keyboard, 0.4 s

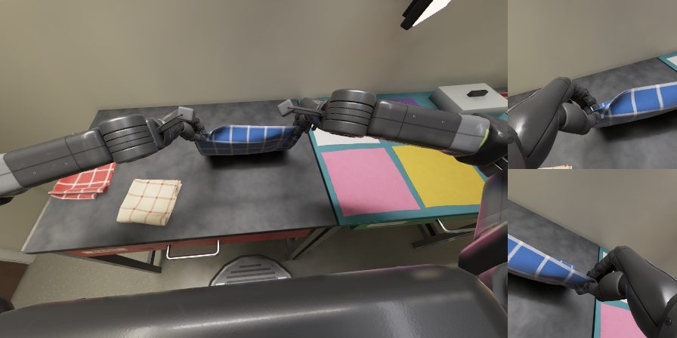R 125 392 391, -13 98 17, 5 -16 99, 0, tips 16 39 125, 22 51 126, 5 47 125, -13 47 122, -28 49 110. L -146 398 369, 38 90 23, 22 16 -96, 0, tips 16 -43 122, 21 -58 125, 4 -58 125, -13 -52 122, -27 -55 109. Base. Head -5 56. Camera 1412, 0 84 55, 100 0 0

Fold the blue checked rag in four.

R> d3 f23 s35 k2 L> d3 f22 s35 k2 x1
